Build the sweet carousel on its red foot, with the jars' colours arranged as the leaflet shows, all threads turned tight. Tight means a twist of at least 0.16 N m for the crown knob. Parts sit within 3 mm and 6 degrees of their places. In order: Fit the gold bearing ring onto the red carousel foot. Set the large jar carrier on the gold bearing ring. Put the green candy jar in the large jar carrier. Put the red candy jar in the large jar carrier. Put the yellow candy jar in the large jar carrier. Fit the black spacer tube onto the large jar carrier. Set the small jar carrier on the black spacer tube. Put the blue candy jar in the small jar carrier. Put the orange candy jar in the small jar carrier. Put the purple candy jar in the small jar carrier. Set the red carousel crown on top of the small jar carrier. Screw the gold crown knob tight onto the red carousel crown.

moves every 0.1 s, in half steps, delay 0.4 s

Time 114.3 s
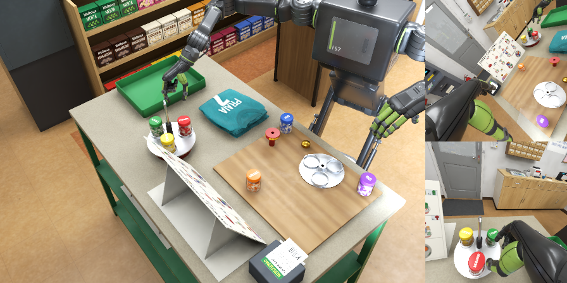C547 R458740528507590458401500483025t515519624i516575625m506544574r490541566l478539559e503695626 L608691435500600501597499523096t515512623i521394624m504394625r487393622l472396602e692686453

R596518462497476497500
R596516462497476497500
R594516462497476497500
R594518462498476499500e488512465
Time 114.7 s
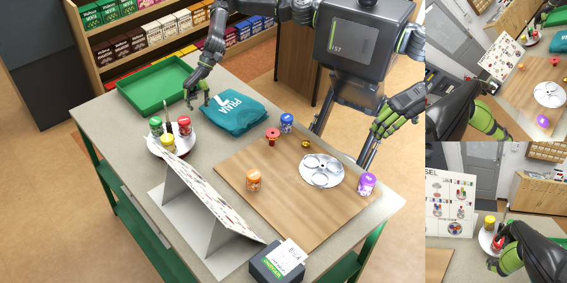C547 R479744519517590459407501464025t515519624i516575625m506544574r490541566l478539559e503697625 L608691434500600501597499523096t515512623i521394624m504394625r487393622l472396602e692686453

R594518462498476499500
R594516462496476499500
R594518462497476497500
R597518460497476497500
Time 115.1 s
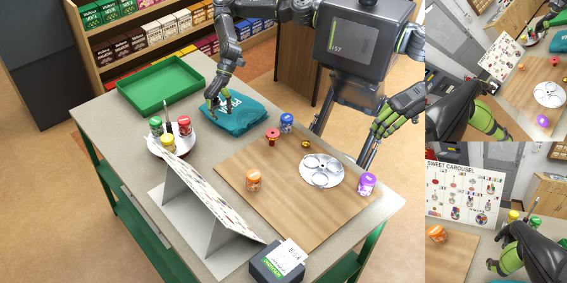C547 R500749511526588461415502448025t515519624i516575625m506544574r490541566l478539559e501699619 L608691434500600501597499523096t515512623i521394624m504394625r487393622l472396602e692686453

R594518462499476497500
R594516462498476499500
R594516462496476499500
R594518462497476497500e503530431
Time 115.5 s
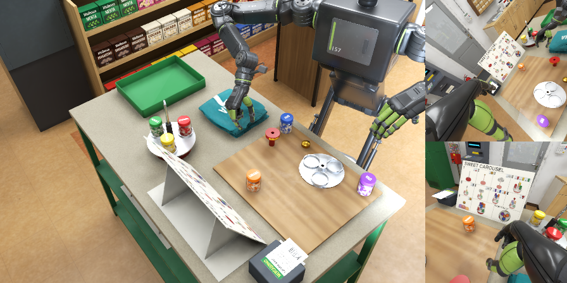C547 R522753502534587465425502433025t515519624i516575625m506544574r490541566l478539559e499705609 L608691434500600501597499523096t515512623i521394624m504394625r487393622l472396602e692686453

R594518462497476497500e507528428
R594516462496476499500e513528422
R596518462496476499500e517530423
R594518462496476499500
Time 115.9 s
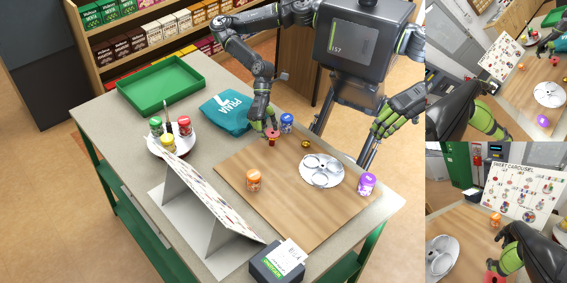C547 R543757494542586470439502421025t515519624i516575625m506544574r490541566l478539559e499712594 L608691434500600501597499523096t515512623i521394624m504394625r487393622l472396602e692686453

R594518462498476499500
R589516464498478499500
R584514466497478497500
R563516475497484497500
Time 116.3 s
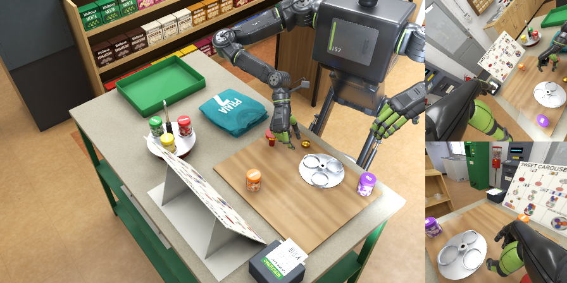C547 R564761485548585477455501411026t515519624i516575625m506544574r490541566l478539559e502718577 L608691434500600501597499523096t515512623i521394624m504394625r487393622l472396602e692686453

R535518488498492499500
R511514498
R503506503
hold
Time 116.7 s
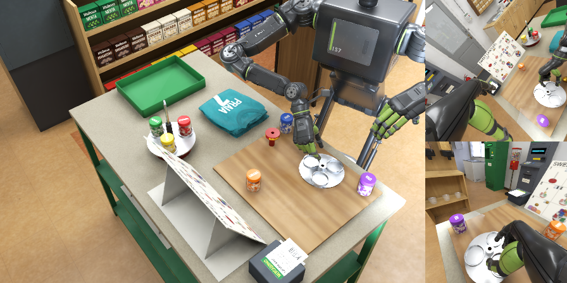C547 R582765477552584484469500405026t515519624i516575625m506544574r490541566l478539559e509723563 L609691434500600501597499523096t515512623i521394624m504394625r487393622l472396602e692686453

hold
hold
hold
hold
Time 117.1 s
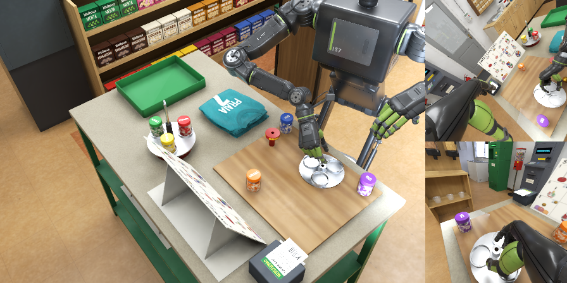C547 R584767477552584484470500405026t515519624i516575625m506544574r490541566l478539559e510725562 L608691434500600501597499523096t515512623i521394624m504394625r487393622l472396602e692686453

R496500505
hold
hold
hold
R495504492
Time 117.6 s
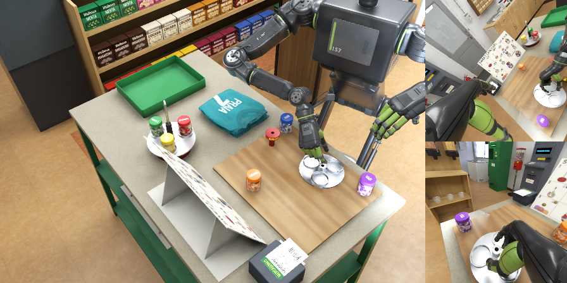C547 R583768477552584484470500405026t515519624i516575625m506544574r490541566l478539559e510725562 L608691434500600501597499523096t515512623i521394624m504394625r487393622l472396602e692686453

R489512483
R489524483
R492532488t500505500i499496500
R495532496
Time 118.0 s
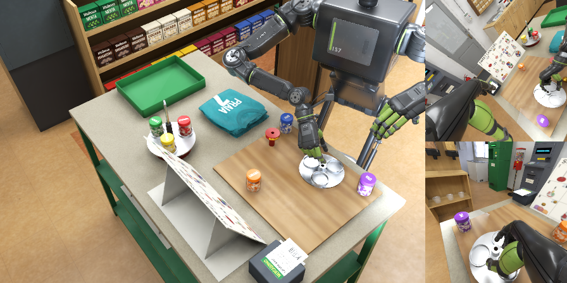C547 R583768476552584484470500405026t515519624i516575625m506544574r490541566l478539559e510725562 L608691434500600501597499523096t515512623i521394624m504394625r487393622l472396602e692686453

R497524501t500505500
R499514504t500504500i500496500
Rt500504500
R501498503i500496500
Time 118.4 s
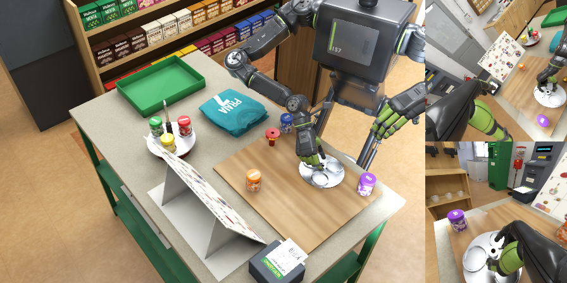C547 R581775473552584484470500405021t515522624i515573625m506544574r490541566l478539559e512727562 L608691434500600501597499523096t515512623i521394624m504394625r487393622l472396602e692686453

Rt500504500i500496500
Rt500504500i500496500
Rt500499500i500496500
Rt500503499i500498499
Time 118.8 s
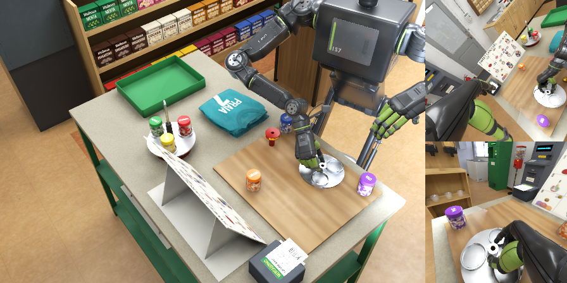C547 R581777473552584484470500405015t515527624i515569625m506544574r490541566l478539559e512729562 L608691434500600501597499523096t515512623i521394624m504394625r487393622l472396602e692686453

Rt501511497i502490497m500500498r500500498l501500499
R499496502t502519494i503483494m500500497r500500497l501500497
R499484502t502521493i503481494m500500497
R497468503m500500497r500500497l501500497
R483446504t503519494m500500497r500500497l501500498
R463430507500504500500m500500497l500500498
R434434511500510500500m500500497r500500497l500500498
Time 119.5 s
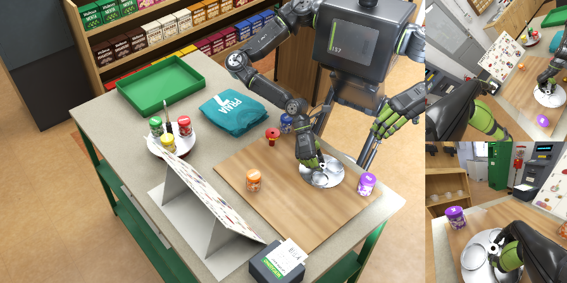C547 R581777473552584484470500405010t515530624i516566625m506544572r490541564l479539557e512728562 L608691434500600501597499523096t515512623i521394624m504394625r487393622l472396602e692686453

R411448515500514500500
R404456516498514499500m500500497r500500497l500501498
R404458516498512499500e471454551
R404456514500514500500m500500497r500501498l500501498e475452548
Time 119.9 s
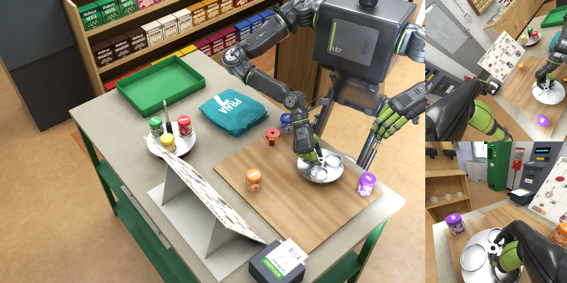C547 R575765474551584483468500405010t515530624i516565625m506544568r490540561l479539555e507720565 L608691434500600501597499523096t515512623i521394624m504394625r487393622l472396602e692686453

R404458514500514500500
R402458514500514500500
R402456514500514500500m500501499r499501499l500501499
R402456514500514500500
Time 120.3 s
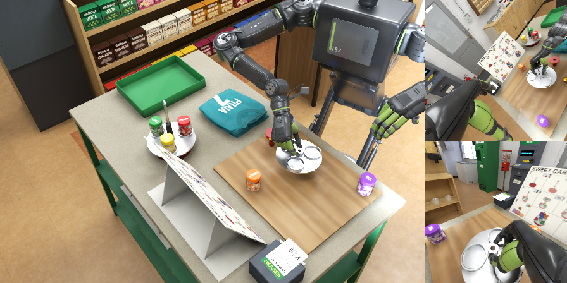C547 R556757476550584477459500409010t515530624i516566625m506544565r490540558l479540553e501713575 L608691434500600501597499523096t515512623i521394624m504394625r487393622l472396602e692686453

R402458515500514500500
R404458514500514500500t504519494r500501499l500501500
R404456514500514500500
R406458515500514500500
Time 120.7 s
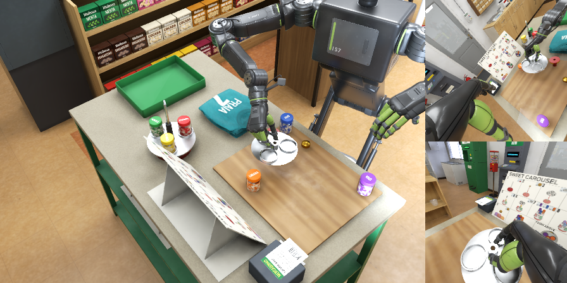C547 R532747478547584472448500414010t515530624i516566625m506544563r490542557l478541551e497703587 L608691434500600501597499523096t515512623i521394624m504394625r487393622l472396602e692686453

R404458514500516500500
R402456514499516502500
R404458514499514502500
R404458514500514500500e499482502
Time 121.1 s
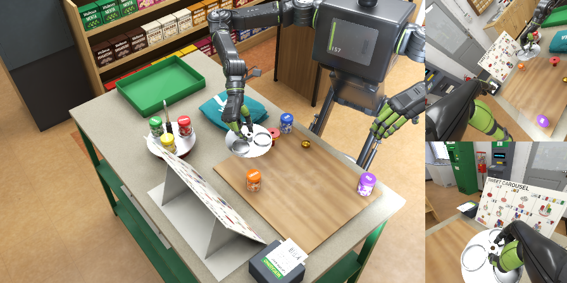C547 R511739481544584467439500420010t516530624i516566625m506545563r490543556l478542551e496699594 L608691434500600501597499523096t515512623i521394624m504394625r487393622l472396602e692686453

R404456514500514500500e500482496
R404456514500516500500e499484487
R407456513500516500500
R407460513500514500500
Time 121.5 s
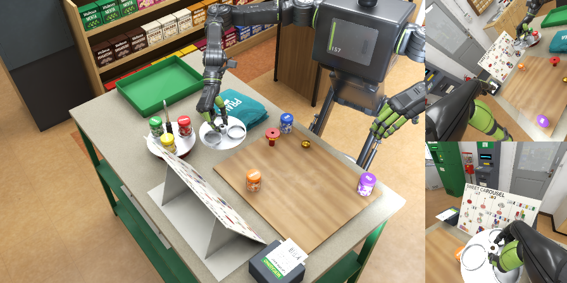C547 R489730483539584462431500428010t516530624i516566625m506545563r490543556l478542551e496695596 L608691434500600501597499523096t515512623i521394624m504394625r487393622l472396602e692686453

R405458512499514502500
R407458513499514502500
R409460514499514502500
R416476512500514500500
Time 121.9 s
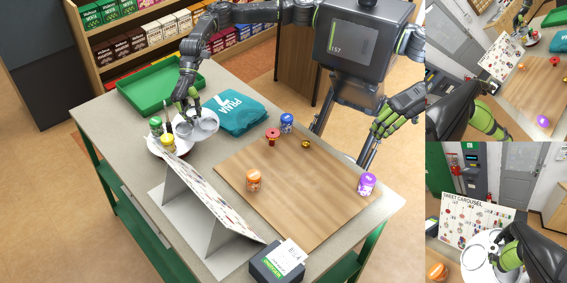C547 R467722485535584458423501436010t516530624i516566625m506545563r490543556l478542551e496692592 L608691434500600501597499523096t515512623i521394624m504394625r487393622l472396602e692686453

R430496509500512500500
R459514506499508502500
R486520503
R499514504
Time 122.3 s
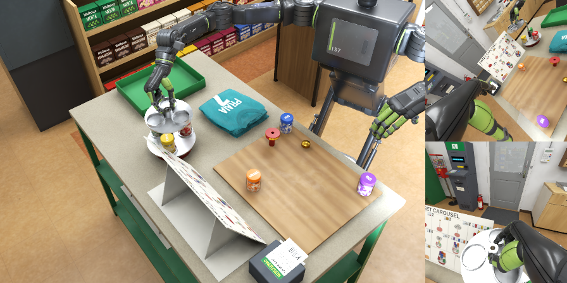C547 R446714488531584455417500444010t516530624i516566625m506545563r490543556l478542551e497689582 L608691434500600501597499523096t515512623i521394624m504394625r487393622l472396602e692686453

hold
hold
hold
hold
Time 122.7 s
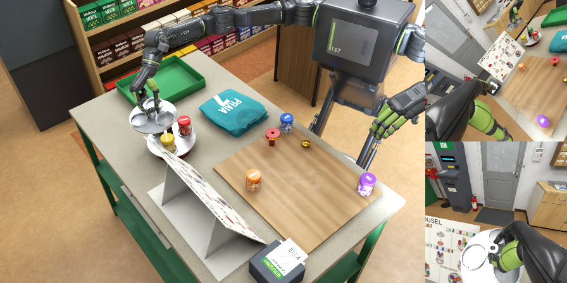C547 R438717488529584454415500448010t516530624i516566625m506545563r490543556l478542551e498690578 L608691434500600501597499523096t515512623i521394624m504394625r487393622l472396602e692686453

hold
R506496500
R508496501
hold
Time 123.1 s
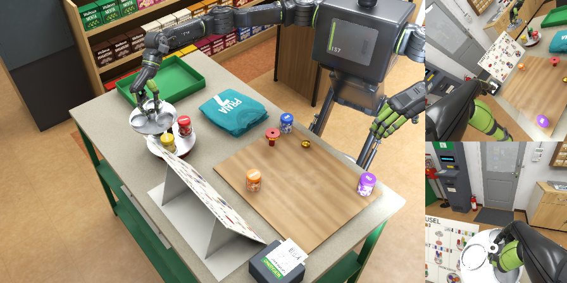C547 R438717489528584453415500448010t516530624i516566625m506545563r490543556l478542551e498690578 L608691434500600501597499523096t515512623i521394624m504394625r487393622l472396602e692686453

hold
hold
R507496516
R510496530
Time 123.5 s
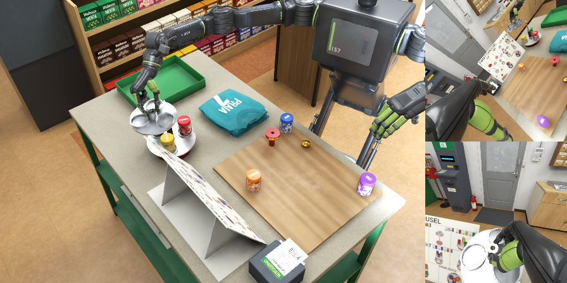C547 R438717488528584454415500448010t516530624i516566625m506545563r490543556l478542551e497690579 L608691434500600501597499523096t515512623i521394624m504394625r487393622l472396602e692686453

R515496555498502499500
R520496574
R523496584497500501500
R523496580497500501500
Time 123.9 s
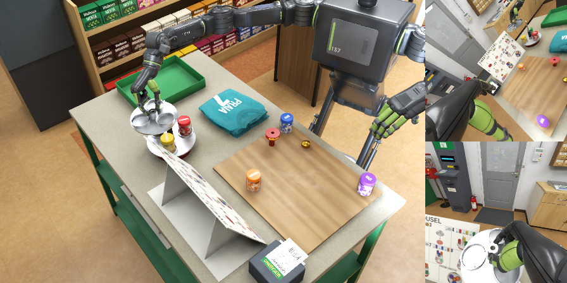C547 R439718490528584454415500448010t516530624i516566625m506545563r490543556l478542551e497691583 L608691434500600501597499523096t515512623i521394624m504394625r487393622l472396602e692686453

R517496560498500499500
R511494537
R507496516
hold
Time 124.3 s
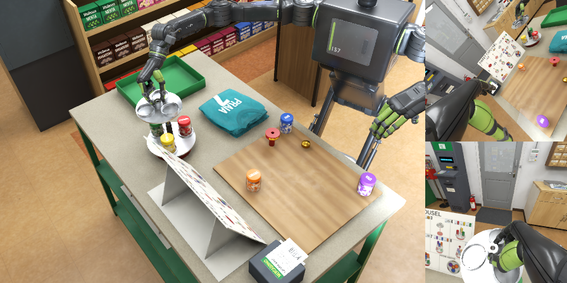C547 R443718506527583452414499449010t516530624i516566625m506545563r490543556l478542551e497692604 L608691435500600501597499523096t515512623i521394624m504394625r487393622l472396602e692686453

R504496501
hold
hold
R504498501t502518494i503481494
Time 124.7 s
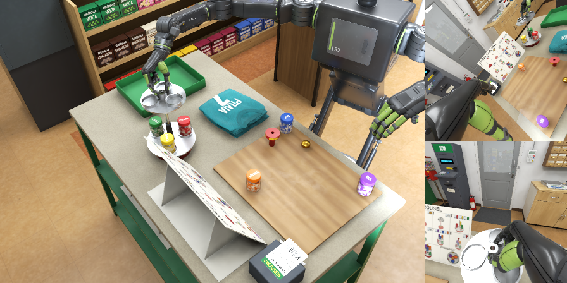C547 R444718513528583451414499449010t516530624i516566625m506545563r490543556l478542551e498693609 L608691434500600501597499523096t515512623i521394624m504394625r487393622l472396602e692686453

R504502501
R502504501
R502504501
R504506501
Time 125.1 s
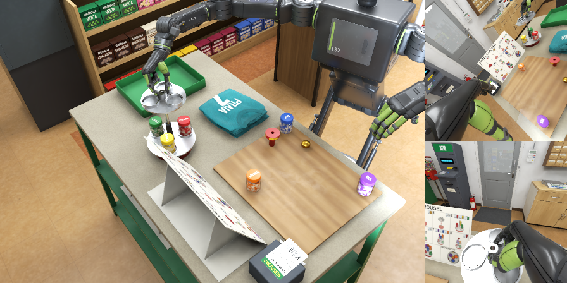C547 R444718513528583451414499449010t516530624i516566625m506545563r490543556l478542551e498693609 L608691434500600501597499523096t515512623i521394624m504394625r487393622l472396602e692686453

R504506501
R504504501
R502502501
R502500501
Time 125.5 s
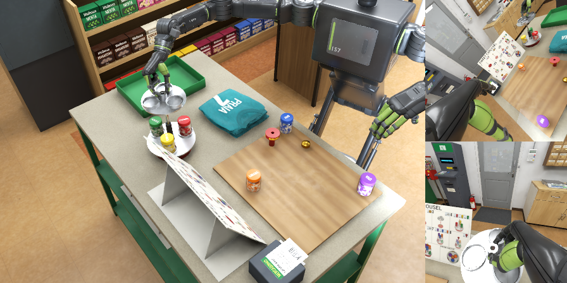C547 R444720513528583451414499449010t516530624i516566625m506545563r490543556l478542551e498693609 L608691434500600501597499523096t515512623i521394624m504394625r487393622l472396602e692686453

hold
hold
hold
R504502501
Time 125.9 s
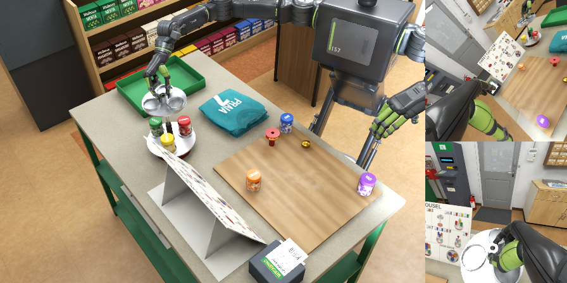C547 R444721513528583452414499449010t516530624i516566625m506545563r490543556l478542551e498694609 L608691434500600501597499523096t515512623i521394624m504394625r487393622l472396602e692686453

R504512501
R502520501
R502528501
R502542501
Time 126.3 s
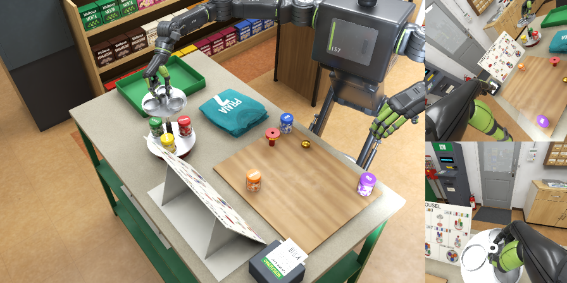C547 R444722513528583451414499449010t516530624i516566625m506545563r490543556l478542551e498694610 L608691434500600501597499523096t515512623i521394624m504394625r487393622l472396602e692686453

R503554503
R501562503e502512501
R502560501
R502546501
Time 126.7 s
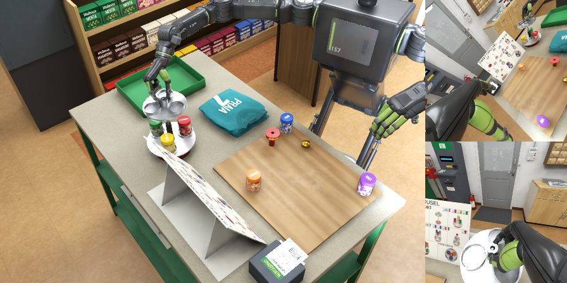C547 R444728513528583452414499449010t516530624i516566625m506545563r490543556l478542551e498696610 L608691434500600501597499523096t515512623i521394624m504394625r487393622l472396602e692686453

R504534501
R504522501
R502514501t501514496i501486496
R502506501t500505499i500495499
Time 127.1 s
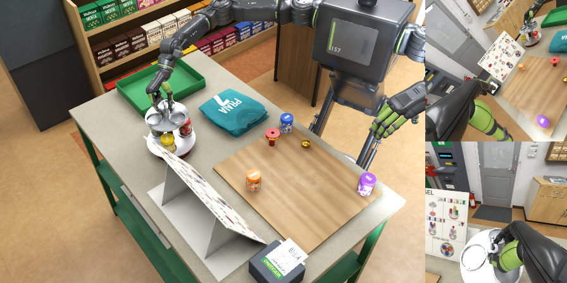C547 R444740513528583451414499449010t516530624i516565625m506545563r490543556l478542551e498698610 L608691434500600501597499523096t515512623i521394624m504394625r487393622l472396602e692686453

R502500501t500499500i500501500
Rt500497500i501503500
Rt500495500i501505500
Rt500492500i500507500m500499505r500500503l500498503
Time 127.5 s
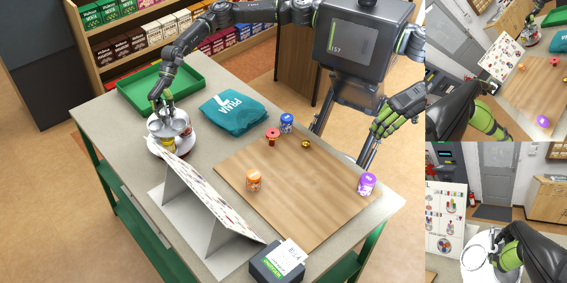C547 R445747513528583451414499449010t515530624i515566625m506545563r490543556l478542551e498701609 L608691434500600501597499523096t515512623i521394624m504394625r487393622l472396602e692686453

Ri499504500m500499506r500499504l500499503
Rt500496500m500500506r500498507l501498505
R504490501m500500506r500499504l501499502
R503480503m500500505r500501503l501498504
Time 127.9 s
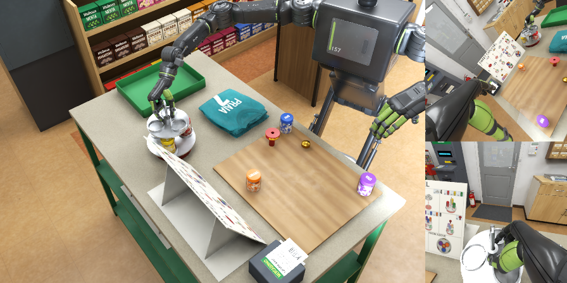C547 R445747513528583451414499449017t515526624i516570625m506545563r490543556l478542551e498701609 L608691434500600501597499523096t515512623i521394624m504394625r487393622l472396602e692686453

R493468517m500500504r500500502
R481458538r500500502
R483456560502502501500t500488500i500512500l500500502
R503466576506506502500m500500501r500500502
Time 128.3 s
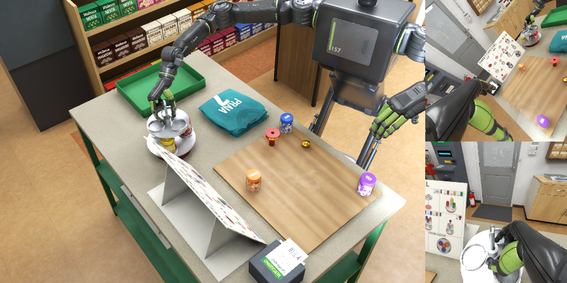C547 R445746513528583451414499449023t515521624i515573625m506544571r490541562l479540555e498700610 L608691434500600501597499523096t515512623i521394624m504394625r487393622l472396602e692686453

R535482570512510502500i500510500r500499501
R571498545516514502500r500499501
R594508517518514503500
R602512497518514503500
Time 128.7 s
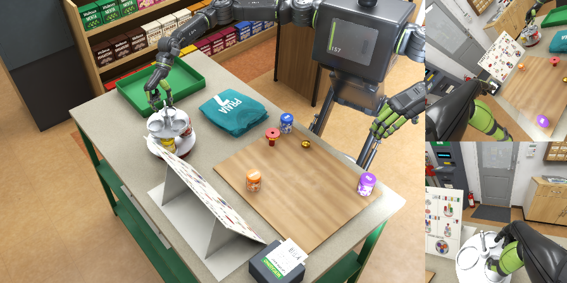C547 R441739520527583452414499449026t515518624i515575625m506544574r490541564l479539558e499698614 L608691434500600501597499523096t515512623i521394624m504394625r487393622l472396602e692686453

R602512486517514500500
R603512484517514500500
R604514487518514503500
R604514487518514503500
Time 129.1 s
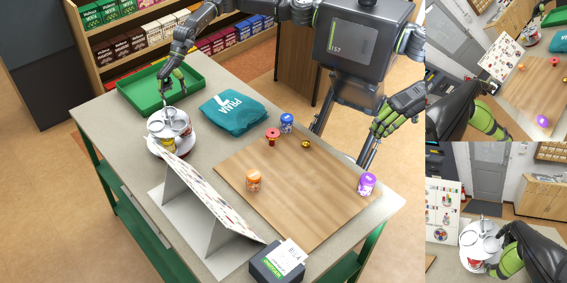C547 R454738531521589459409502458041t515509624i515585625m506544574r490540566l478539559e504694628 L608691435500600501597499523096t515512623i521394624m504394625r487393622l472396602e692686453

R602512486517514500500
R602512486517516500500e475506437
R605514485519516501500
R605514485519514501500
